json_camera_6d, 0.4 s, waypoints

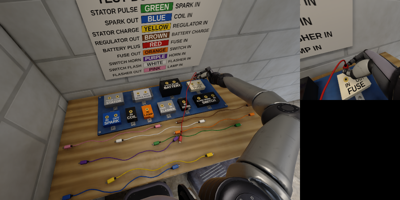R 286 -146 770, -66 11 74, 51 -66 55, 3, tips 12 28 104, 13 49 106, 5 38 53, -8 37 47. Base. Head -14 52. Camera 612, 0 -62 -78
{"arm": {"position": [0.286, -0.146, 0.770], "rotation": [-0.551, -0.745, -0.378, 0.513, -0.659, 0.550], "gripper": 0.003, "thumb": [0.012, 0.028, 0.104], "index": [0.013, 0.049, 0.106], "middle": [0.005, 0.038, 0.053], "ring": [-0.008, 0.037, 0.047]}, "base": [0.000, 0.000, 0.000], "head": [-0.248, 0.899]}

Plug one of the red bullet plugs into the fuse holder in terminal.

{"arm": {"position": [0.285, -0.139, 0.774], "rotation": [-0.545, -0.744, -0.387, 0.517, -0.661, 0.544], "gripper": 0.000, "thumb": [0.014, 0.041, 0.100], "index": [0.016, 0.035, 0.101], "middle": [0.005, 0.038, 0.053], "ring": [-0.008, 0.037, 0.047]}, "base": [0.000, 0.000, 0.000], "head": [-0.248, 0.899]}
